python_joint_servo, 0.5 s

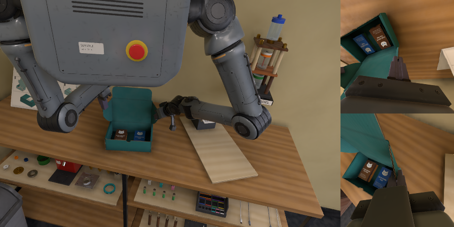R joints -22 33 -25 108 -9 -29 23, 365 -169 156, 59 34 -73, 48 -88 -3, 6. L joints -6 -8 -23 101 61 -84 -79, 393 98 193, 16 -15 -97, 63 78 -1, 2. Torso joints 681. Base. Camera -571 -55 836, 81 -15 -57, -12 -99 10
right.servo_j([-0.386, 0.567, -0.430, 1.886, -0.162, -0.510, 0.407])
right.gripper.move(0.006)
left.servo_j([-0.103, -0.147, -0.397, 1.770, 1.069, -1.464, -1.383])
left.gripper.move(0.002)
torso.move(0.681)
base.move(0.000, 0.000, 0.000)

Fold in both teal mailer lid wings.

right.servo_j([-0.452, 0.190, -0.593, 1.840, 0.638, -0.568, 0.061])
right.gripper.move(0.000)
left.servo_j([-0.075, -0.067, -0.663, 1.744, 1.305, -1.341, -0.800])
left.gripper.move(0.000)
